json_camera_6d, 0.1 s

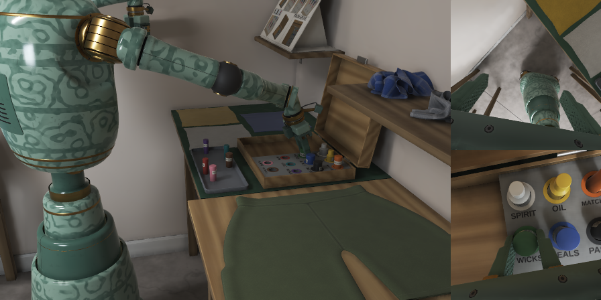R 268 3 1505, 35 83 44, 28 36 -89, 32. L -347 -415 1783, 1 93 38, 72 26 -65, 110. Base. Camera 630, -1 -92 -38
{"right": {"position": [0.268, 0.003, 1.505], "rotation": [0.896, -0.432, 0.104, 0.277, 0.362, -0.890], "gripper": 0.032}, "left": {"position": [-0.347, -0.415, 1.783], "rotation": [0.698, -0.278, 0.660, 0.716, 0.258, -0.648], "gripper": 0.110}, "base": [0.000, 0.000, 0.000]}

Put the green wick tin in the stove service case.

{"right": {"position": [0.268, 0.004, 1.504], "rotation": [0.896, -0.432, 0.104, 0.277, 0.362, -0.890], "gripper": 0.047}, "left": {"position": [-0.347, -0.415, 1.782], "rotation": [0.698, -0.279, 0.660, 0.716, 0.258, -0.648], "gripper": 0.110}, "base": [0.000, 0.000, 0.000]}
